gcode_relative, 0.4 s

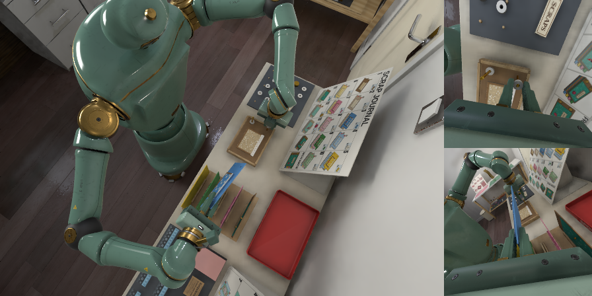R 518 -259 210, -4 91 -41, 93 -12 -35, 7. L 551 100 70, 0 1 -100, 100 -1 0, 19. Base. Camera 577 -314 920, -16 27 -95, 87 50 0

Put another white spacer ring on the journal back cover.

T1 G91 G1 X0.0 Y0.0 Z0.0 A0.0 B0.0 C0.0 S0.0
T2 G91 G1 X-0.2 Y0.2 Z-35.2 A-0.4 B0.2 C0.0 S34.0
